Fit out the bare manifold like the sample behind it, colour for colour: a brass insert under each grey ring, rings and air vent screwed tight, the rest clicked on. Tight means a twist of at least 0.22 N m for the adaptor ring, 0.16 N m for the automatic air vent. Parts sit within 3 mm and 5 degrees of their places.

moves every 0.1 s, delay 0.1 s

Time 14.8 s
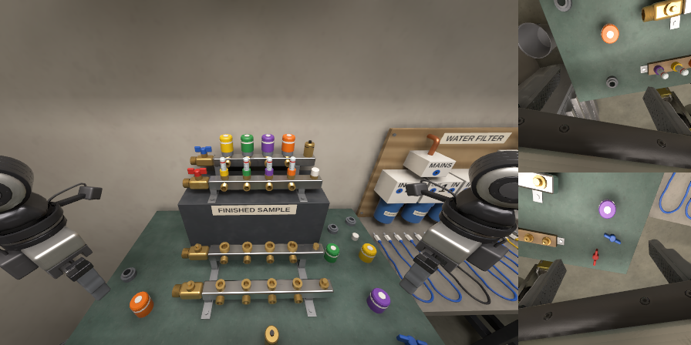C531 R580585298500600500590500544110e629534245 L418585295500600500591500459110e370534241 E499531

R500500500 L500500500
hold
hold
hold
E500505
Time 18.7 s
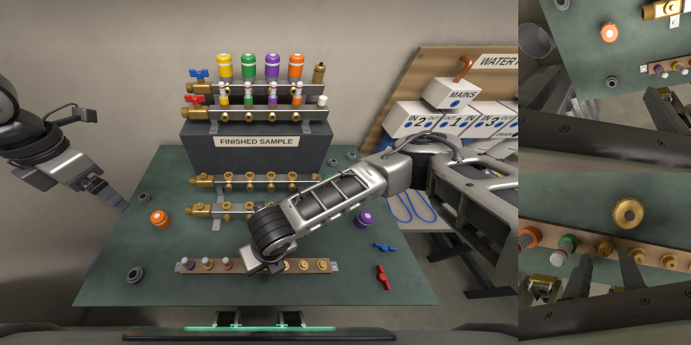C550 R505623278500600500591500542034e571554303 L419579300500600500591500458110e371528246 E500550

R501512500
R500508500
R499503500501500500466
R500501500
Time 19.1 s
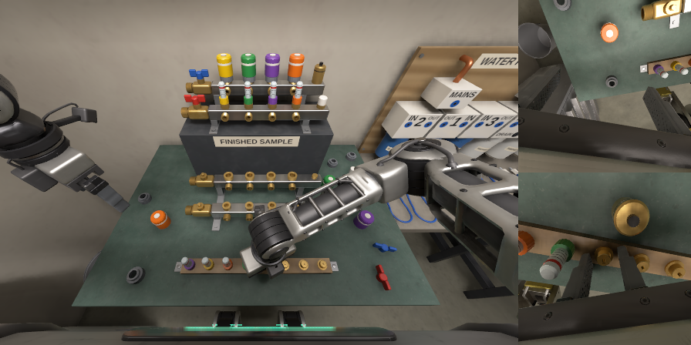C550 R505628278500600500591500542034e571557302 L419579300500600500591500458110e371528246 E500550

hold
hold
hold
hold
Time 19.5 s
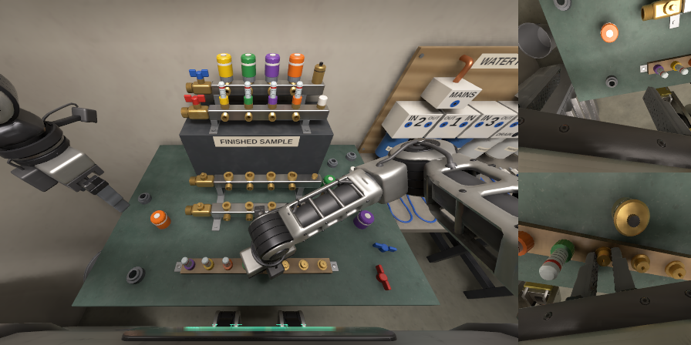C550 R505628278500600501591500542016e571557302 L419579300500600500591500458110e371528246 E500550

R500498500
R499489501
R497479505e500487505
R492474517e499480508
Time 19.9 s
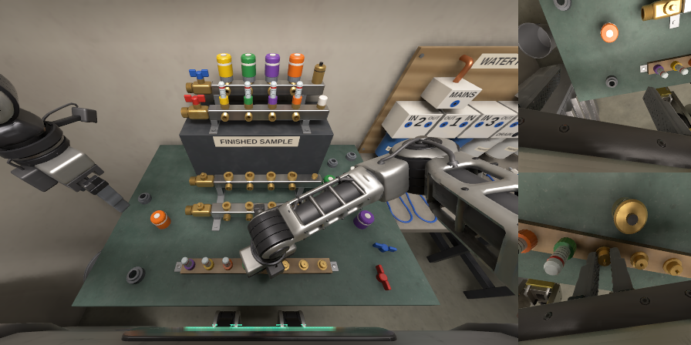C550 R504624278500600500591500542016e571556302 L419579300500600500591500458110e371528246 E500550

R485472529e495478509
R480472541e490479508
R476473549e487481507
R474475553e483481507
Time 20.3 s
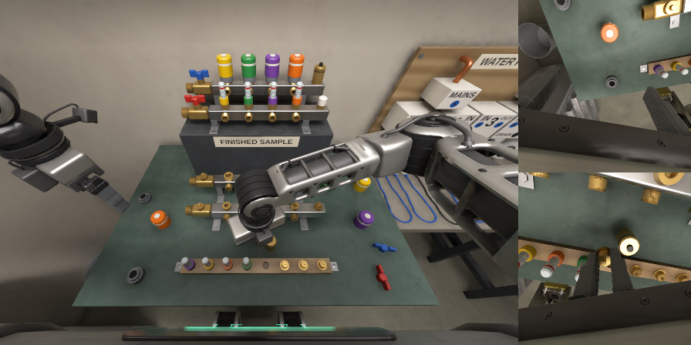C550 R497613293500600500591500542016e568548306 L419579300500600500591500458110e371528246 E500550

R474477554
R474480555
R474482555
R474486553
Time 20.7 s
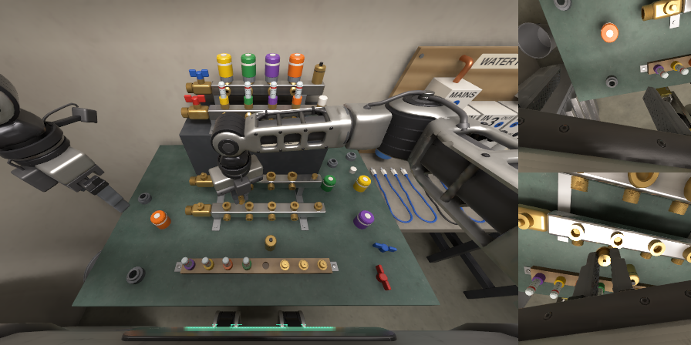C550 R486603316500600500591500542016e559541308 L419579300500600500591500458110e371528246 E500550

R476490550
R482498539
R489503527
R495504514
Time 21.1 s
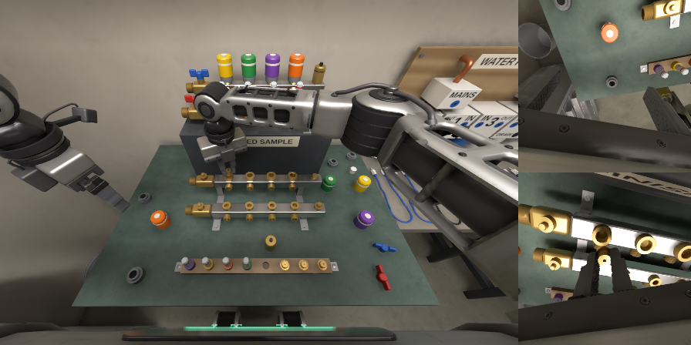C550 R477600335500600500591500542016e544539308 L419579300500600500591500458110e371528246 E500550

hold
hold
hold
R499505500
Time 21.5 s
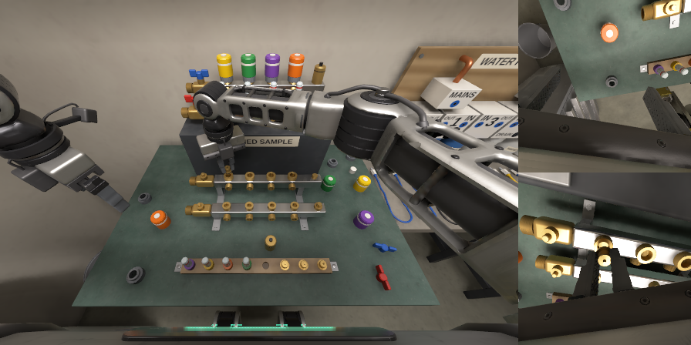C550 R476600338500600500591500542016e541539307 L419579300500600500591500458110e371528246 E500550

R499510500499500500500
R499514499
R499516500e498505498
R500517500
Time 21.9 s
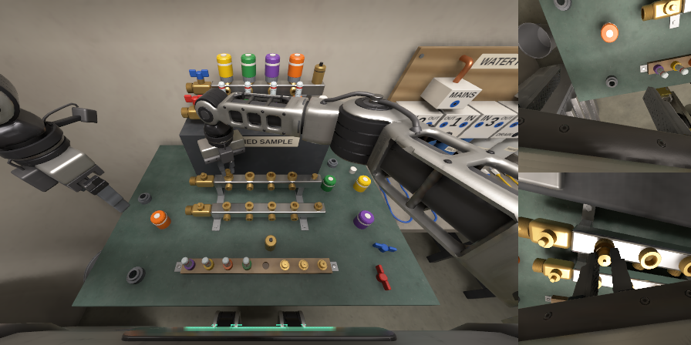C550 R476605338500600500591500542016e540541307 L419579300500600500591500458110e371528246 E500550

R500519500500500500500
R500518500
hold
R501512499
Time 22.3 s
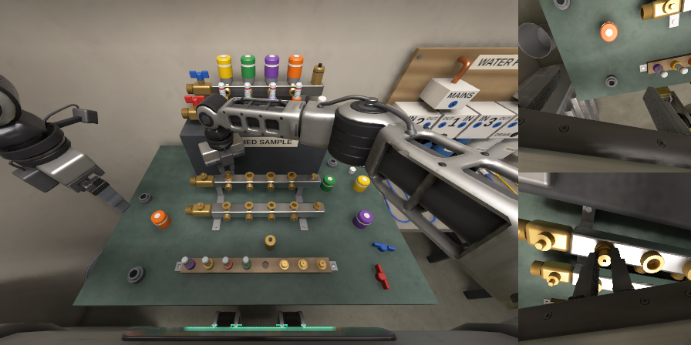C550 R475607339500600500591500542016e539542307 L419579300500600500591500458110e370528247 E500550

R501505499
R501501500
R500498500
hold
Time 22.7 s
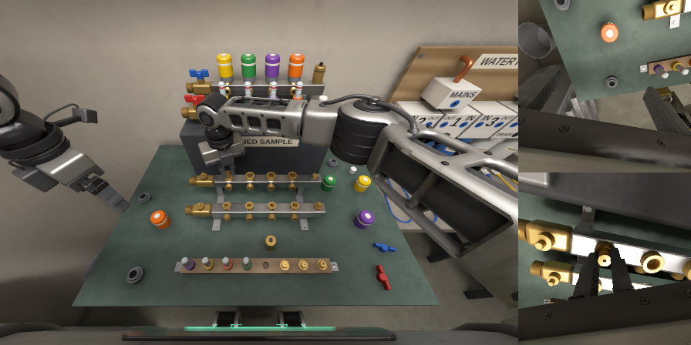C550 R476606338500600500591500542016e540542307 L419579300500600500591500458110e371528246 E500550

hold
R500499500
R500501500500500500511
hold
hold
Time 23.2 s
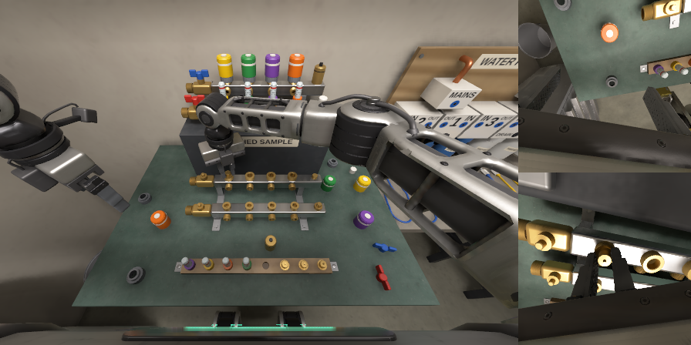C550 R475606338500600500591500542027e540542307 L419579300500600500591500458110e371528246 E500550

hold
R501498499 L501501500
R501490499 L510506499
R503481499 L520512498500500500491
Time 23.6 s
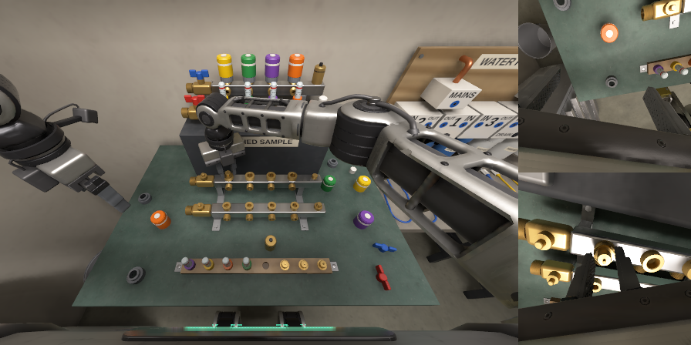C550 R476606337500600500591500542027e540542307 L419579300500600500591500458110e371528246 E500550

R512481493 L532519496
R525487485e533490506 L542524494500500500488
R539493477 L549527491
R548498471500500500503 L551527488500500500487
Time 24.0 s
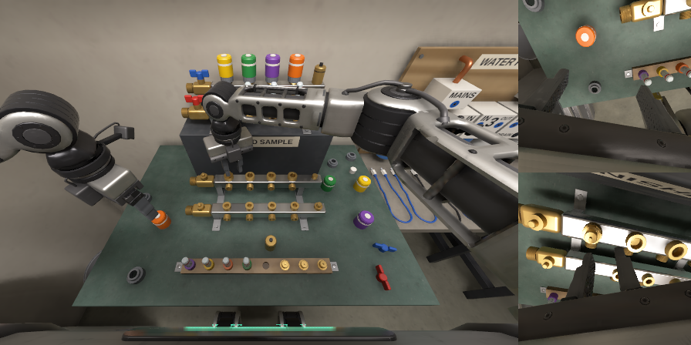C550 R483599333500600500591500542027e549538308 L435588298500600500591500458090e373528257 E500550

R551500468 L551527485
R553502467 L551526483501500500484e532514551
R553503467 L550525479e539515550
R554504467 L549524477500500499485
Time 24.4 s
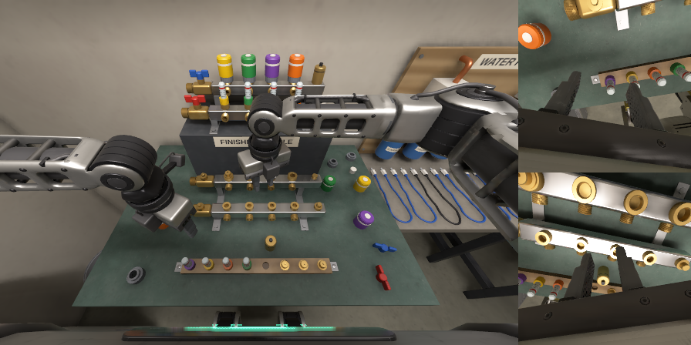C550 R506599319499600501591500542030e574538306 L457600291499600500591501458061e385533279 E500550

R554505467 L545523476
R553506467499500500503e552499470 L540522477500500500493
R553506467e549496465 L531518481
R553506467499500499500 L520512485
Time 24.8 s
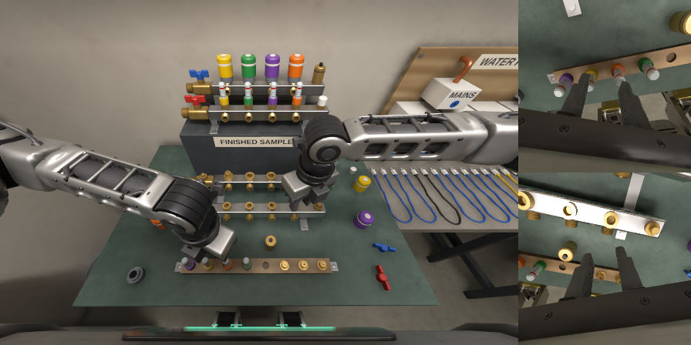C550 R529601305499600501591501542033e597538296 L476610280499600500590501457039e405544296 E500550

R550506469 L509506492
R545506472 L502502498500500499500
R535504478
R525503484 L500500500
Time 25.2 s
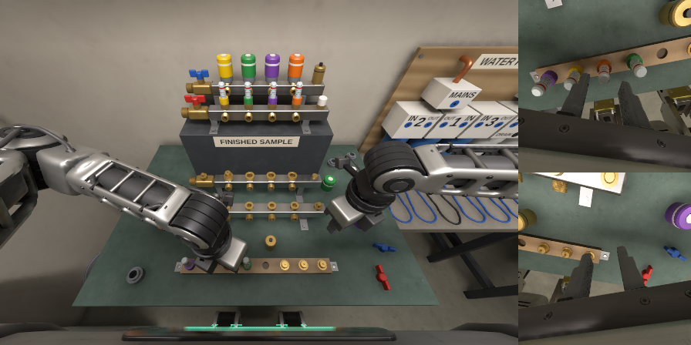C550 R550603292500600500591500542033e617536276 L480612278500600500591500458039e411548299 E500550

R513502492
L500500500
hold
hold
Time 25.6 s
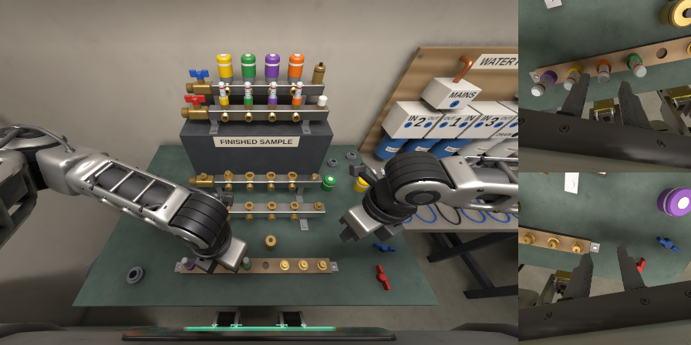C550 R554603289500600500591500542033e622536267 L480612278500600500591500458039e411548299 E500550

L499511500
L499523501
L499529501
L499528500
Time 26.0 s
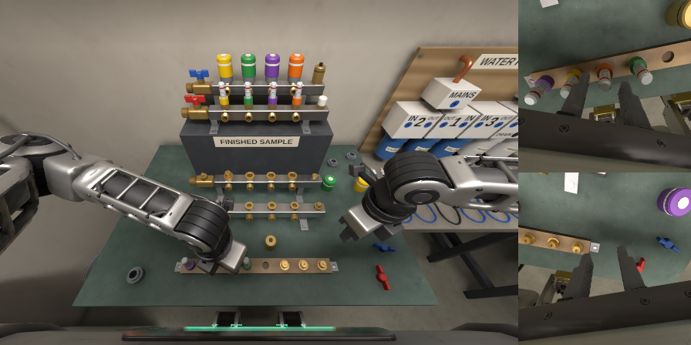C550 R554603289500600500591500542033e622536267 L479619278500600500591500458039e411551298 E500550

L500522500
L500514500500500500500e503503500
L500507500e502500501
L500503501500500500461
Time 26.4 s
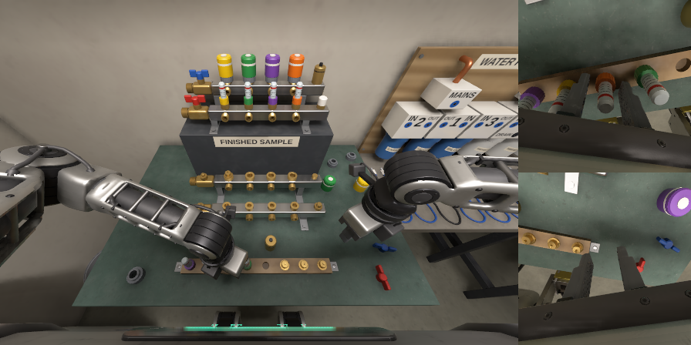C550 R554603289500600500591500542033e622536267 L479628278500600500591500458039e412555296 E500550

L500501500
hold
hold
L500498500
L500490501
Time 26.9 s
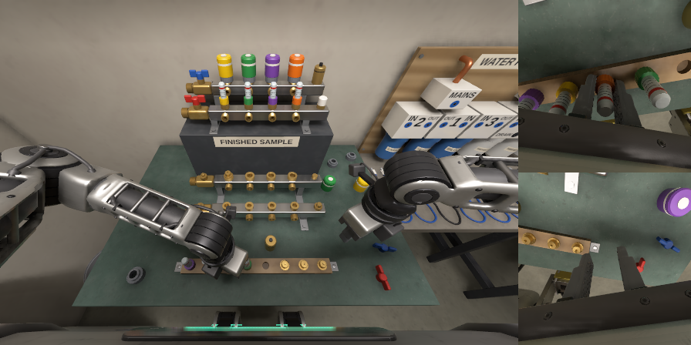C550 R554603289500600500591500542033e622536267 L479628278500600500591500458024e412556296 E500550

L501481504
L507476514
L515474525
L527476533
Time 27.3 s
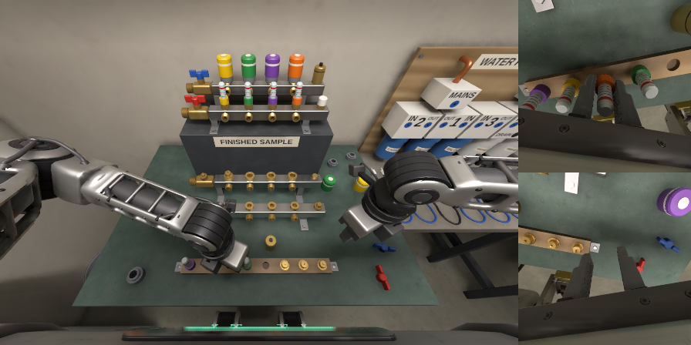C550 R554603289500600500591500542033e622536268 L480621281500600500591500458024e412552298 E500550

L536479537
L540482539
L543485538
L545489536e543492511
